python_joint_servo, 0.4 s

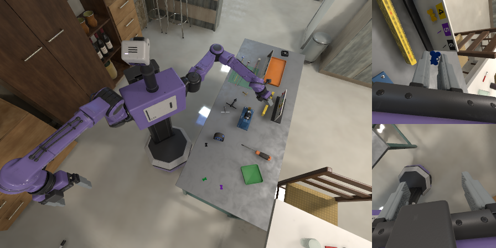R joints 159 -13 -64 81 79 -121 -19, 412 -458 458, 20 8 -98, 9 -99 -7, 94. L joints 85 124 88 111 50 53 81, 365 696 133, 54 44 -72, 82 -7 57, 18. Torso joints 746. Base. Camera 660 -125 1119, -40 21 -89, 49 87 -1
right.servo_j([2.774, -0.221, -1.117, 1.406, 1.373, -2.115, -0.323])
right.gripper.move(0.094)
left.servo_j([1.485, 2.159, 1.532, 1.943, 0.872, 0.920, 1.407])
left.gripper.move(0.018)
torso.move(0.746)
base.move(0.000, 0.000, 0.000)

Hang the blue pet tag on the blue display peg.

left.servo_j([1.697, 2.250, 1.297, 1.833, 0.821, 0.574, 1.614])
left.gripper.move(0.017)
